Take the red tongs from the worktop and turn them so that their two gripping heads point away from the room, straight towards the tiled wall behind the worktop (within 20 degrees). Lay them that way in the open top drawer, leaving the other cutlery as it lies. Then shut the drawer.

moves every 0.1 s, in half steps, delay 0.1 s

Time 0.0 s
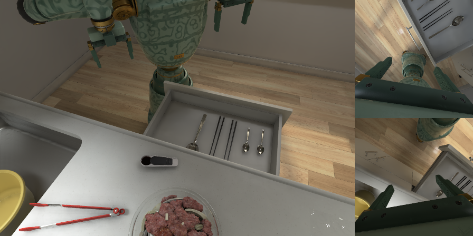C551 R438606405499600500591501542110e372567430 L545588432500600501409500458110e596540483

hold
R498502486504492503500 L506500499
R499508461510480504500 L513500498
R497514435515468509500 L521500496
R495518414516458513500 L525500494
R493520403518452515500 L530498493
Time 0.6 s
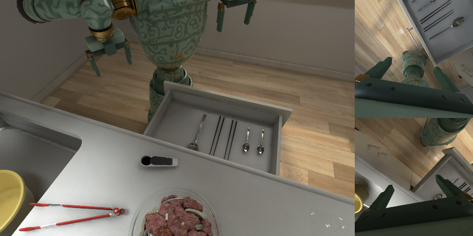C551 R437609392492599510580501560110e379563423 L549589431500600501409500458110e598541484

R491518399517450517500 L534498494
R491512401515450521500 L534500494
R491506403512448522500 L536500494
R490498405510448524500 L536498494
R490494407508448526500 L536498494
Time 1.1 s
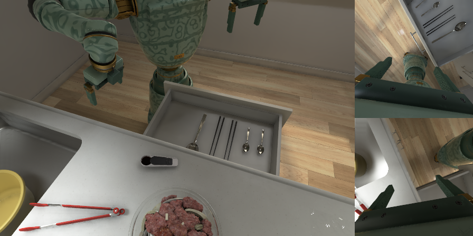C551 R435612368470594517548499588110e396559410 L557588429500600501409500458110e600543486

R488490408505448527500 L536500492
R489484411503448527500e574504472 L536500492
R491478413499450526500e567506479 L536498494
R493472413497448528500 L536498494
R493470415495446530500 L534498494
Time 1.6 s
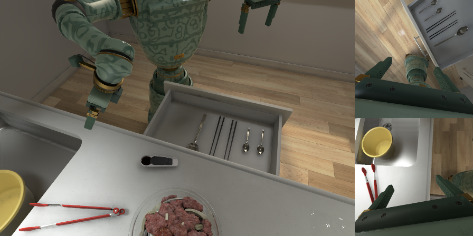C551 R432609345445583502503499600110e417561401 L567588427500600501409500458110e603545488

R493468415493446529500 L532500493
R495464416491448529500 L529500495
R496462416487448526500 L527500495
R498462416485448526500 L523498496
R498460416483448525500e492504501 L519498497
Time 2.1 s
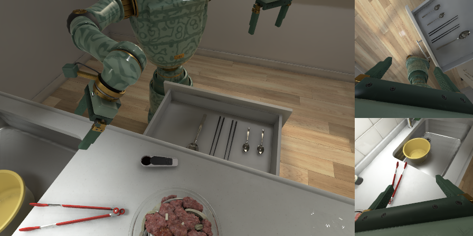C551 R431600320433565465453499588110e425569398 L576588424500600501409500458110e605548489

R501464427484454522500e485494505 L516498499
R502468443485462516500 L514500498
R502478466488476510500 L510498500
R500490486493488505500
L500498500
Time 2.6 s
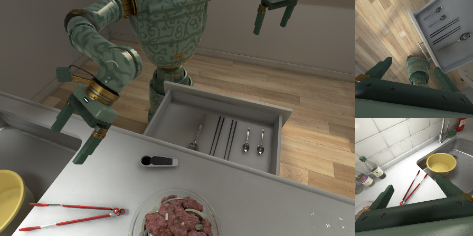C551 R431594308438553442431500573110e423568398 L579588424500600501409500458110e606548489

R500496500
hold
hold
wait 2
R497498504 L497498504
hold
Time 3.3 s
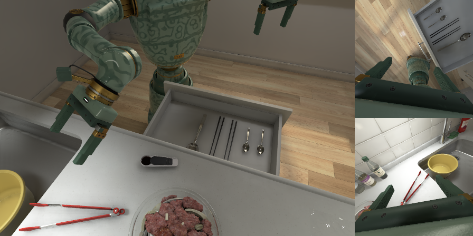C551 R431594307439553441431500572110e422568398 L579588424500600500409500458110e606548489

L500498502
hold
hold
R500500500 L500500502
R500508500e501520496 L500508500e500506498
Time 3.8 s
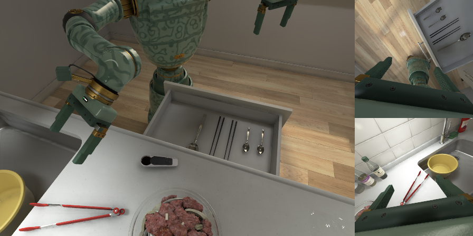C551 R431594308439553441431500572110e422568399 L579588424500600500409500458110e606548489

R502522500502500500500e498544489 L500522498e502514498
R500538498e494562487 L500536498e505524497
R501550496e492568486 L500544498502500500500e507530497
R500548498e492564486 L500546500e509532497
R500546502e490564486 L500546502e511536496
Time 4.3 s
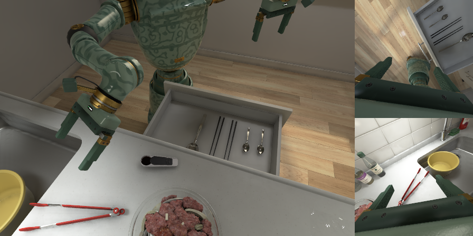C551 R431603307439553442431499572110e421583395 L579597423500600501409500458110e608555489

R500542502e492562486 L500542500e511536496
R500536500e494552489 L500534500e507530497
R500536500e494550489 L500532502e509530497
R500534502e494552487 L500534502e509534495
R500538502e494556487 L500540500e509536495
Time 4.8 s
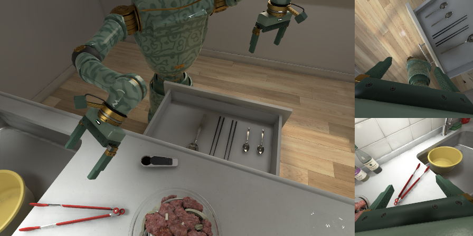C551 R431614307439553441431499572110e418599392 L579608423500600501409500458110e610564488

R498536500e494554487 L500538500e509534495
R498536502e494556487 L500536502e509534495
R500538502e494558487 L498536502e509536495
R500542502e496562487 L498540502e511538496
R500538502e498560487 L500538502e511536496
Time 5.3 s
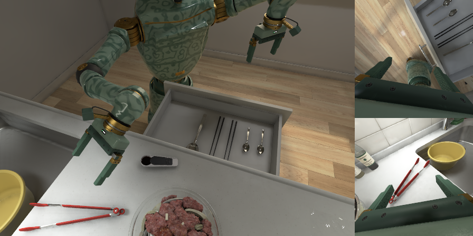C551 R431623307439553441431499572110e417611390 L579618423500600501409500458110e612571487

R500530502e498554487 L499532504e509530497
R497530504e498556487 L499530504e509530497
R497526504e500558488 L497526504e506528499
R497512504e504550489 L497514504498500500500e504520501
R497500504498500498500e505530493 Le501506504
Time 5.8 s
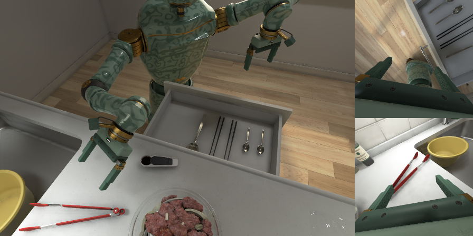C551 R431633307439553441431499572110e416629386 L579627424500600501409500458110e615581486

hold
hold
hold
hold
R492506474500502502500 L500500502
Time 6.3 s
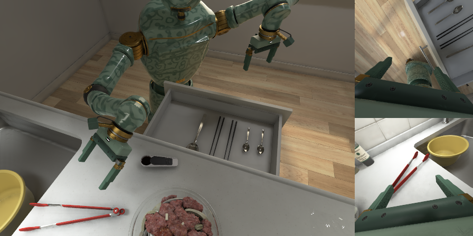C551 R431633307439553441431500572110e416630386 L579627424500600500409500458110e615581486

R485512449
R484518430
R483520426
R479522433
R479528444
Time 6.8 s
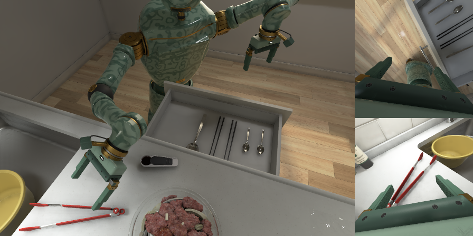C551 R427637294438553443432499573110e423627383 L579627424500600500409500458110e615581486

R482534462
R487536481
R495532493
R498524502500500500489
R496514524508500491500
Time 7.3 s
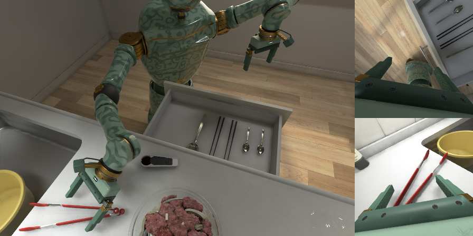C551 R423646285438553442432500573110e428628382 L579627424500600500409500458110e615581486

R490506545517500483482
R484500558522500479500
R485502562522500478490e447500515
R485504564523500476500
R485502564525500476490
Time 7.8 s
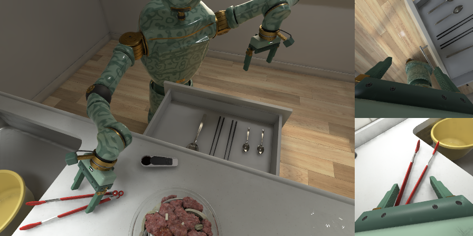C551 R421648297447568450431500573081e418629385 L579627424500600500409500458110e615581486

R487502565525500476500
R487502563525502476493
R488502557522502478500
R489502549520500481500
R492500531512500490500
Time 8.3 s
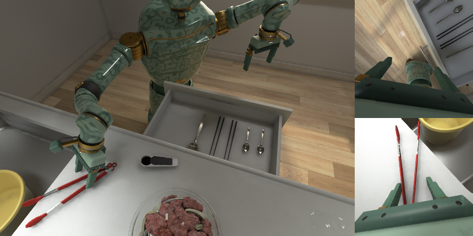C551 R417648314465587467431500573064e405628390 L579627424500600500409500458110e615581486

hold
hold
R500500502502500498460
R500498502500500498460
R500498502500500500460
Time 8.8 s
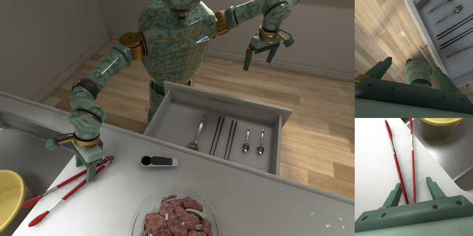C551 R417649316468590470431499573050e404628391 L579627424500600500409500458110e615581486

R500498502500500500490
R500498500500500500493
R500498500500500500492
R500498502500500500493
R500498502500500500494
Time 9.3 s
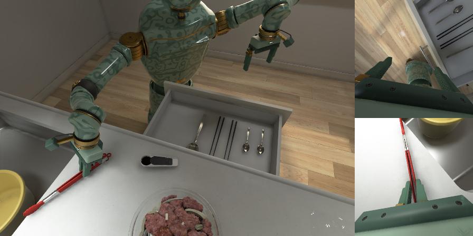C551 R417649316468590470431499573013e404628391 L579627424500600500409500458110e615581486

R500494502500500500494
R502474502
R503452505
R503436507 L500498502
R503430507
R503440505e507456497
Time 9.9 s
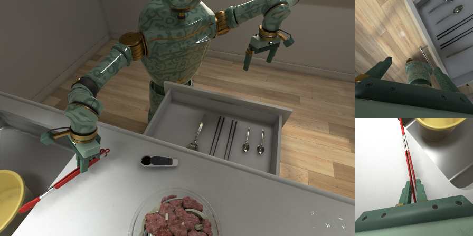C551 R417640317468590471431499573013e406624390 L579627424500600500409500458110e615581486

R502454502e502460502
R500474502e500476502
R500490502
hold
hold
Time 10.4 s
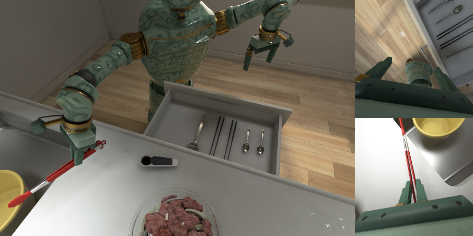C551 R418631317468590471431499573013e407616389 L579627424500600500409500458110e615581486

R528490523498496502500e491486505
R559486545498492502500e479470515
R577482558500490500500e483454515
R584482564502488498500e489444516
R586480566502488500500e500442512
